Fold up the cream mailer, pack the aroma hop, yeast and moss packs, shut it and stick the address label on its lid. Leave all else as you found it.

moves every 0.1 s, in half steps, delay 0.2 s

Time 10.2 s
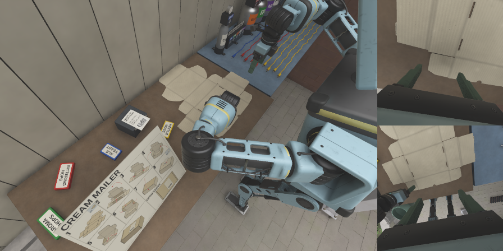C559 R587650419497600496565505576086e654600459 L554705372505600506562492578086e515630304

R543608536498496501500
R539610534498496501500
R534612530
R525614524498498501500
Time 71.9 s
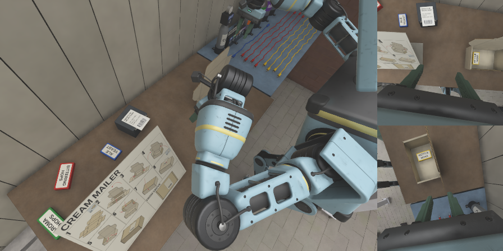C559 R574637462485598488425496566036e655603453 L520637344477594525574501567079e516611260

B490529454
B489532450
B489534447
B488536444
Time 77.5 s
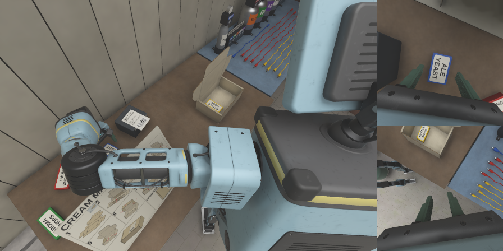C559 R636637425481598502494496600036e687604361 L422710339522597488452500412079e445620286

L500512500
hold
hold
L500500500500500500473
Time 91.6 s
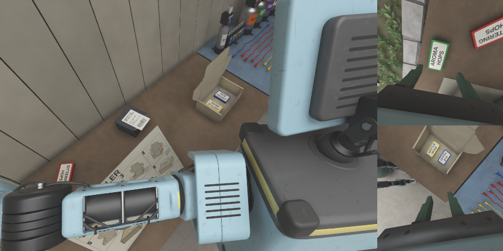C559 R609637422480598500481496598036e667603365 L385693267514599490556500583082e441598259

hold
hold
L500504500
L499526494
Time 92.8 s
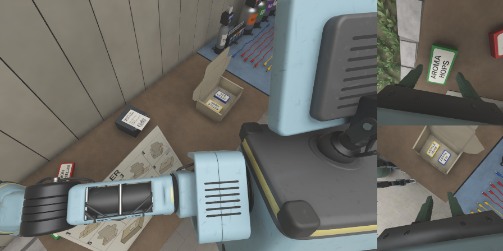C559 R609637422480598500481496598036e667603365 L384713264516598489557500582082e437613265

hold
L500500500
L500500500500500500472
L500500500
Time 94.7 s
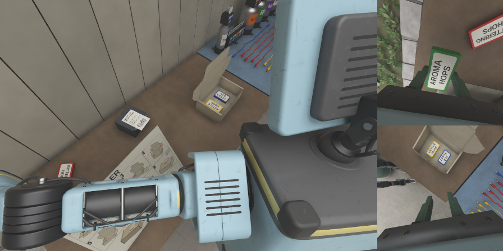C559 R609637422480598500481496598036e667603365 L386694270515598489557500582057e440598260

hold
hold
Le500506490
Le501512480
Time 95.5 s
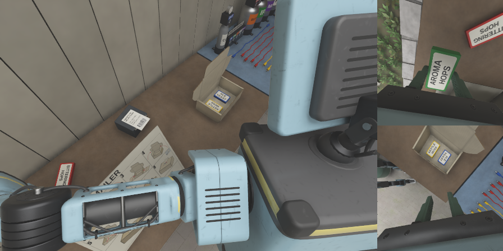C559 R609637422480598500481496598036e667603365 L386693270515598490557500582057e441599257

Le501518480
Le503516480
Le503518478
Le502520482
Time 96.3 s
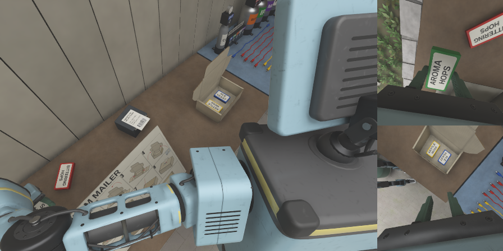C559 R609637422480598500481496598036e667604365 L386692270515598490557500582057e442606248

Le501522486
hold
hold
hold
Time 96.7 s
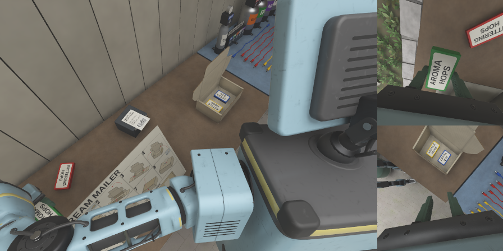C559 R609637422480598500481496598036e667603365 L386693270515598490557500582057e443611244

hold
hold
L514498551500508500500
L529496602500518500500
L534496623500522500500
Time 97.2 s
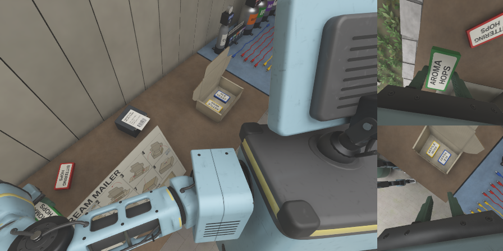C559 R609637422480598500481496598036e667603365 L386692271515598489558500582057e443611244

L533496621500522498500
L533496619502522499500
L534496617502520500500
L533494619502520500500
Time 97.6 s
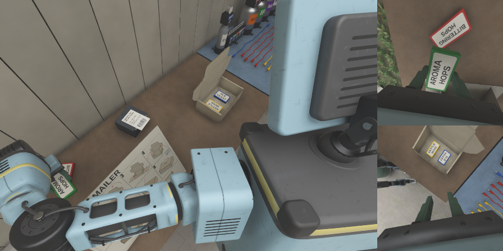C559 R609637422481598500481496598036e667603365 L393691297513598487571499571057e440612253

L533494619502522500500
L533496619502522500500
L535496620502522500500
L540494617500520500500
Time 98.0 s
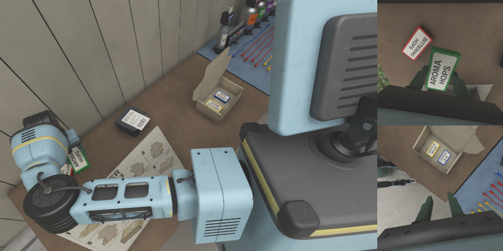C559 R609637422481598500481496598036e667603365 L401690323511599487581499558057e437617266

L548494610500520500500
L565492598502522500500e507512565
L586490580502522500500e506502545
L603488558502520500500
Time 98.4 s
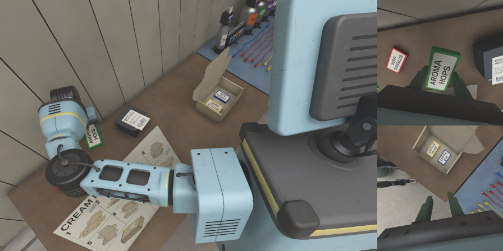C559 R609637422481598500481496598036e667603365 L411689348508599486589499545057e437623284

L614490538502520499500
L617486528502518499500
L620488523500516500500
L620488523500516500500
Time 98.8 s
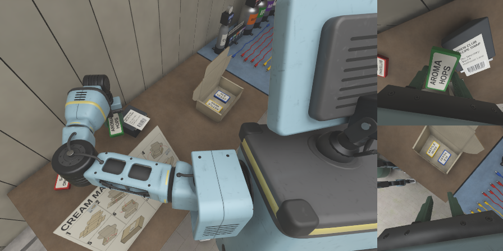C559 R609637422480598500481496598036e667604365 L434686360506599486595499530057e438624291

L620488523500516498500
L620488525500516498500e513502546
L620488525500518498500e518502554
L620488523500518498500e522506561
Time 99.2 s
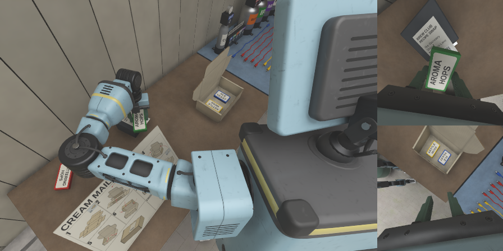C559 R609637422481598500481497598036e667604365 L460683365504599486598499518057e439625297

L620490523500516500500e527510566
L620488525502516500500e536508574
L620486525502516499500e541506576
L620488523500516498500e551506580
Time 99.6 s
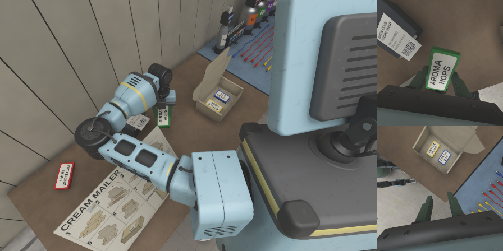C559 R609637422481598500481497598036e667604365 L487681370502599486600499505057e444626310

L622488523500518500500e558506582
L621488525502518500500e567504580
L620488525502516499500e574502577
L620486525500516498500e581498573
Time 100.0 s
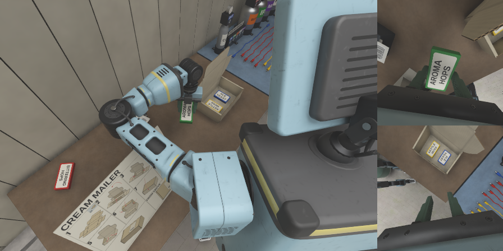C559 R609637422481598500481496598036e667603365 L514678375500599486600499492057e455627328

L620490525500518500500
L618492532502522500500
L609502545502528499500
L586518568502532499500
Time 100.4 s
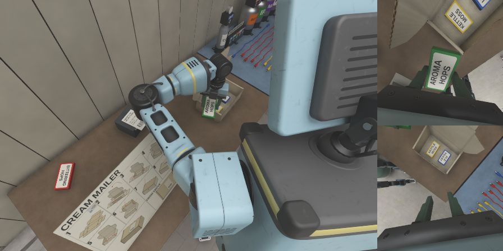C559 R609637422481598500481496598036e667603365 L540676381498599487598499479057e473627344

L563532589502532499500
L538544600502534500500e594504527
L521548602502534500500e590502520
L510540585502528499500
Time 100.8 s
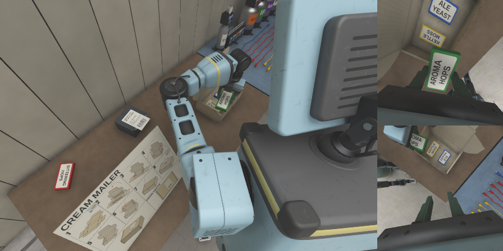C559 R609637422481598500481496598036e667603365 L558680397496599489590499456057e496629355

L505532565504522499500
L501518539504514499500
L498508516502506500500
hold
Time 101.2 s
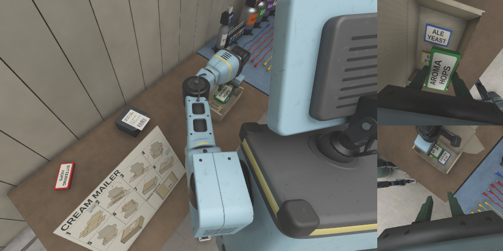C559 R609637422480598500481496598036e667603365 L561688413494599491580500439057e514630358

hold
L498500501
hold
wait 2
L499538506
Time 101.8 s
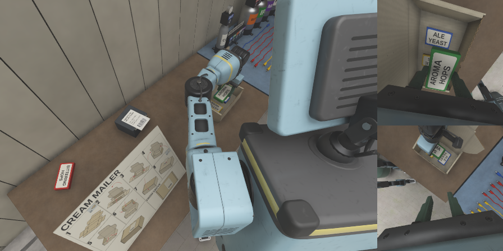C559 R609637422480598500481496598036e667603365 L560689414493599492579500438057e516630358

L499576512
L500592508
L501582504
L500560500
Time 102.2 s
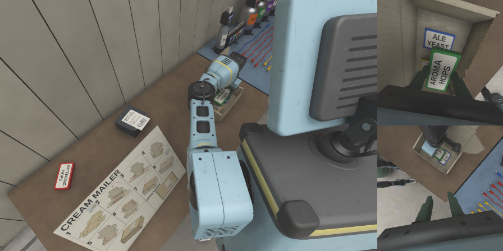C559 R609637422481598500481497598036e667604365 L560699416493599491579500438057e520634358

L498532500
L500514502
L500510500500500500511
hold
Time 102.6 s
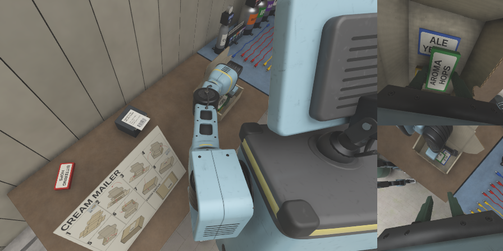C559 R609637422480598500481496598036e667603365 L560710416493599492579500438057e524641356

hold
hold
hold
hold
L500452502e482470508
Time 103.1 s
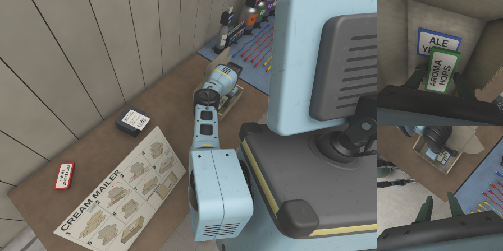C559 R609637422480598500481496598036e667603365 L560711416493599492579500438068e525641356

L500404500
L494386492505500495500
L487398478506500491468
L477408466509500490500
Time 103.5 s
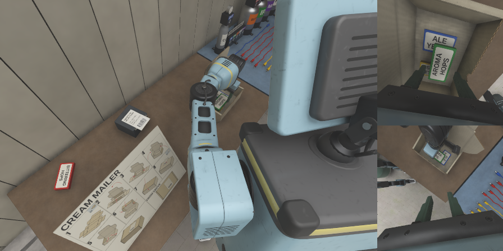C559 R609637422480598500481496598036e667603365 L560698416494600492579500438068e521635358

L472420454511500488500e395468485
L466426445512500486500e389472473
L462424437512500482500e389476465
L460422435514500483500
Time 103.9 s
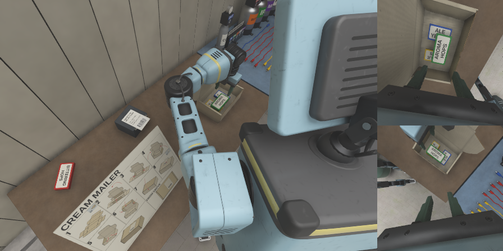C559 R609637422480598500481496598036e667603365 L555679408502600501579499438054e500628356

L460422435516500483500
L449428447517500479500
L431438461518500478500
L414458483517500479500
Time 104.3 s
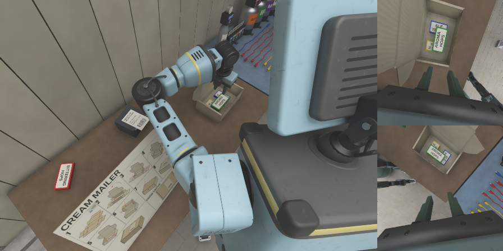C559 R609637422480598500481496598036e667604365 L546662393515598513578497438036e477623347

L401478509517502479500
L397494527517502481500e429510417
L397498533516500483500e443508422
L411500530514500485500e460508437
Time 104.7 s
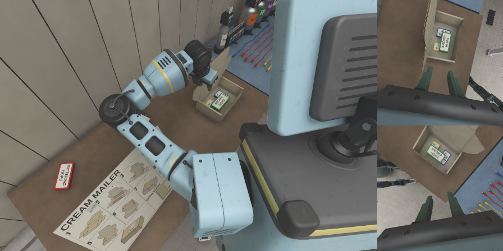C559 R609637422480598500481496598036e667604365 L527654392530592526577493436036e456624330

L433500523511500488500
L462502513
L486502505502500499500
hold
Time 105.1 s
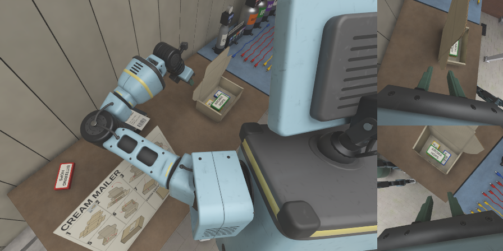C559 R609637422480598500481496598036e667603365 L509654397539585535576492435036e447625316

hold
hold
B500499501
B500497503
B501494506
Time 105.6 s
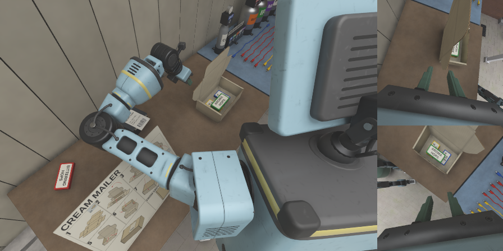C559 R609637422480598500481496598036e667603365 L509654398539585535576492435036e446625315

B501490510
B501487513
B502485516
B502483518
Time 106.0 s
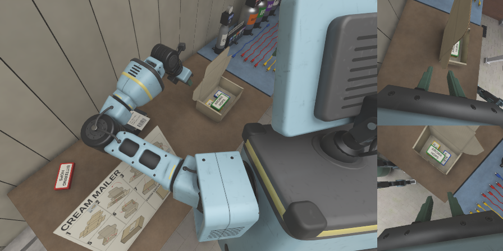C559 R608637423481598499479496598036e668603367 L509654397538585536577492437036e448625313

B502480521
B502477524
B503474526
B503472528
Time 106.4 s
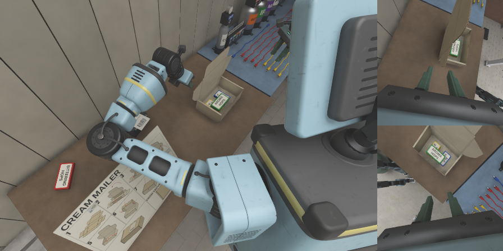C559 R607637426481598498473496596036e670603373 L509654393536585538581492442036e453625307

B504471530
B504469533
B504467535
B504466536
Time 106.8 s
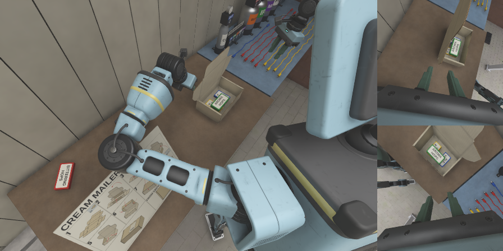C559 R606637430481598497465496594036e673603382 L511654389533585541586492449036e463625299

B504465537
B505463538
B505462539
B505462540
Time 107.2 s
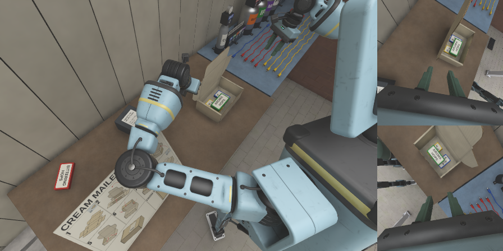C559 R602637435481598494454496589036e674603395 L513654383528585545591492459036e475625288

B505461540
B505461540
B505461540
B505462541
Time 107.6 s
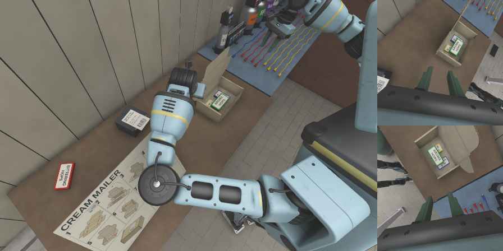C559 R599637440482598492444496583036e675603409 L516654378522585548595492471036e490625279

B504462540
B504463539
B505463538
B505465537
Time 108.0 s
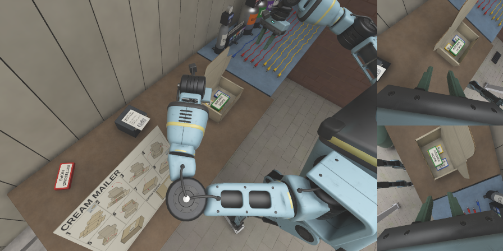C559 R594637444483598490434497575036e674603423 L520654373516585550598492483036e506625271

B504466535
B504468533
B503469532
B503471530
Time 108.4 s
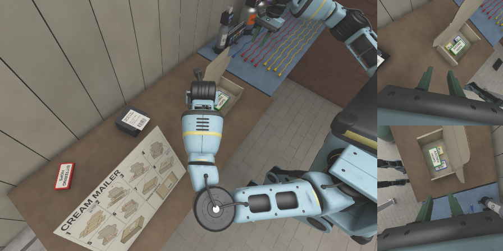C559 R590637448485598488426497567036e671603436 L524654369510585552599492494036e522625266

B503473528
B503476525
B503478523
B502481520
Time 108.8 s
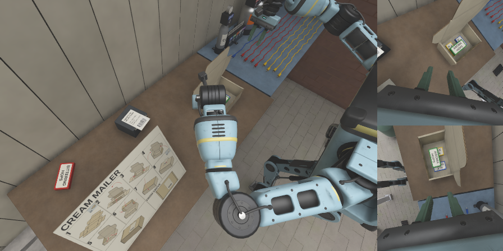C559 R586637451486598487420496560036e668603446 L528654366506585552600492503036e535625263

B501483517
B501486514
B501489512
B501492509
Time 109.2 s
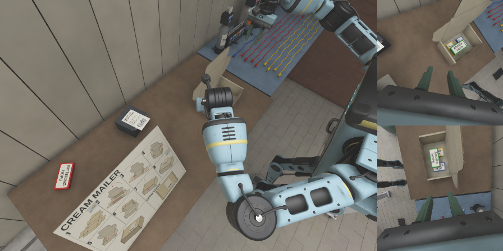C559 R583637452486598486417496556036e665603453 L530654364503585552599492508036e544625262

B501495506
hold
hold
hold
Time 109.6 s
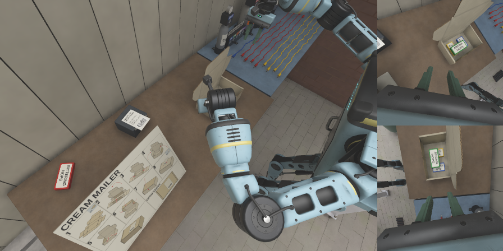C559 R582637452487598486416496554036e664603456 L531654363501585553599492511036e548625261

R477536516499504498500 L481518536507524501500
R454574533498508497500 L464536571514548501500
R443592542498510497500 L456548585516556500500
R447580540499510498500 L456542580517554502500
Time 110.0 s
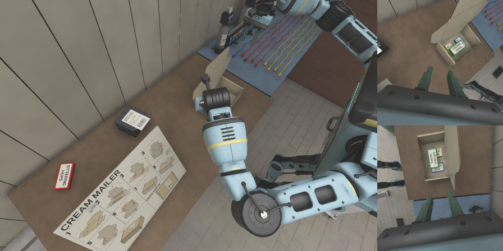C559 R579642454487598485417497555036e662604455 L529656368508583555600492498036e547626264

R461558529500508500500 L466534565515548503500
R478536517500506500500 L472528553513540502500
R483526514502504499500 L475526549511536503500
R487520510 L477524545510530501500
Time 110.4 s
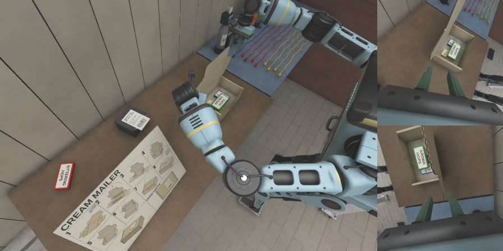C559 R569658462488598484420500561036e649613446 L520665384529577557591495460036e545634286

L478522538508526502500
L484514525506520503500
L494506513503510501500
hold
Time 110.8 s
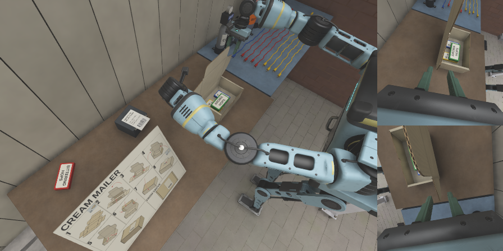C559 R567661463489598485421500562036e644614441 L515670393541573554580499440036e548633308

hold
hold
hold
hold
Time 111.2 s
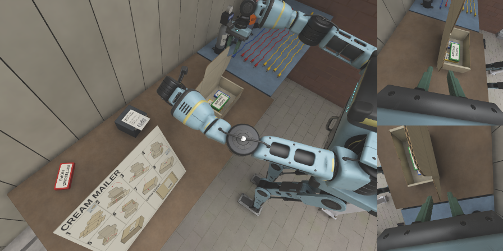C559 R567661463488598485421500562036e644614442 L514670394543573554579500438036e550632315

hold
hold
hold
R500498500
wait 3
R498526492501500502500 L509516511501500502500
R497552486502500503500 L517532522502500503500
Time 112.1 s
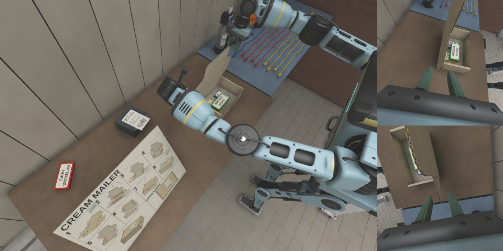C559 R567661463488598485421500562036e644614442 L514670394542573554579500438036e550632314

R497562486502502503500 L522538527503500505500
R495554487502502503478e514522513 L521532525505500504478
R496546489502500503500 L518528520
R498534492502500503469 L512520514501502502464
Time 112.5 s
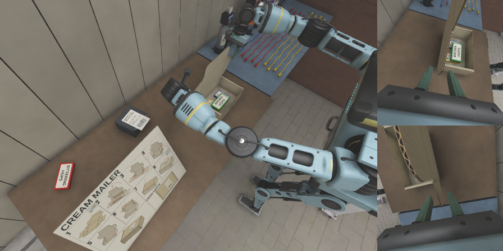C559 R566670461487598487422498562036e647619445 L517676398541573554579502438036e550636314

R500518496 L505510509
hold
hold
hold
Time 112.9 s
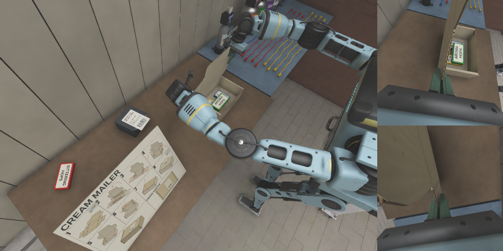C559 R566677459485598488422495562002e649622446 L520680401540573555578505438003e551639315

hold
R499506498500502500500 L500502500499496498500
R502506496498516501500 L505504497499482498500e487510452
R507506492498530501500 L510504494500468500500
R509506488498538501500 L516504491500460500500
